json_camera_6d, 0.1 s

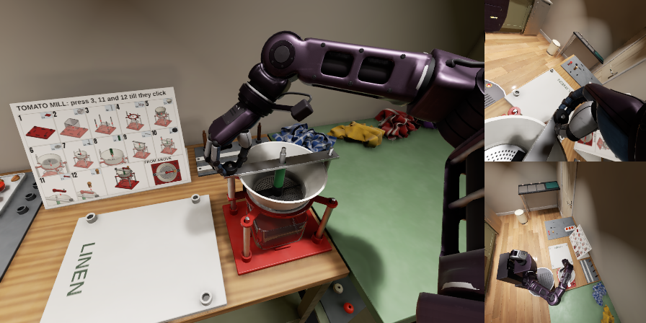R -22 8 414, 0 76 66, -94 22 -24, 20, tips 11 24 104, 20 57 105, 5 56 105, -8 33 52, -17 33 47. Base. Head -14 41. Camera 529, 0 -75 -66
{"arm": {"position": [-0.022, 0.008, 0.414], "rotation": [0.328, 0.618, -0.715, -0.945, 0.218, -0.245], "gripper": 0.020, "thumb": [0.011, 0.024, 0.104], "index": [0.020, 0.057, 0.105], "middle": [0.005, 0.056, 0.105], "ring": [-0.008, 0.033, 0.052], "little": [-0.017, 0.033, 0.047]}, "base": [0.000, 0.000, 0.000], "head": [-0.244, 0.715]}

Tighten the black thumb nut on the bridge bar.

{"arm": {"position": [-0.021, 0.007, 0.413], "rotation": [-0.084, 0.658, -0.749, -0.996, -0.052, 0.067], "gripper": 0.004, "thumb": [0.015, 0.038, 0.100], "index": [0.018, 0.047, 0.103], "middle": [0.005, 0.050, 0.103], "ring": [-0.008, 0.033, 0.050], "little": [-0.017, 0.032, 0.045]}, "base": [0.000, 0.000, 0.000], "head": [-0.243, 0.715]}
